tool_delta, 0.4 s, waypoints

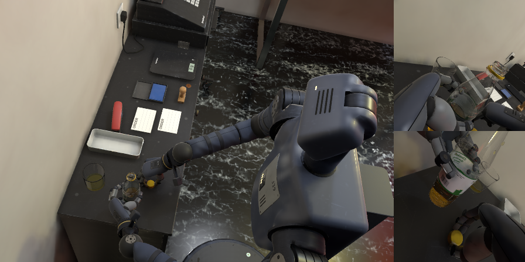R -5 1263 677, 0 100 0, -100 0 -6, 24, tips 16 26 124, 24 65 125, 7 66 125, -9 40 59, -21 39 53. L -72 1179 597, 36 35 87, 92 0 -38, 52, tips 15 -12 124, 24 -78 125, 7 -79 125, -10 -43 56, -22 -42 51. Camera 1281, 11 80 60, 99 -14 0

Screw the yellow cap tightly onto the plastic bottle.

R494496466500499451484t502520493i498490497m499489496r500501497l500501498 L498500501500500500485t498480497i498510498m499510498r500500500l501501501
